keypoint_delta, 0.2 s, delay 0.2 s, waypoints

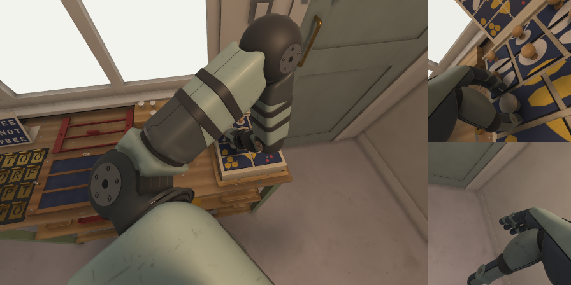R 518 357 -71, 0 100 0, 73 0 69, 81, tips 13 -10 103, 18 89 104, 3 90 105, -11 90 102. L 79 610 367, 0 100 0, 46 0 -89, 41, tips 13 -12 105, 20 -66 105, 6 -66 106, -8 -34 55. Base. Head 47 58. Camera 716, 0 85 52, 100 0 0

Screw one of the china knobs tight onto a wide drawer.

R500500501 L500501500522499514476499487t500500500i500500500m500500500r500500500 B500500500 E500500
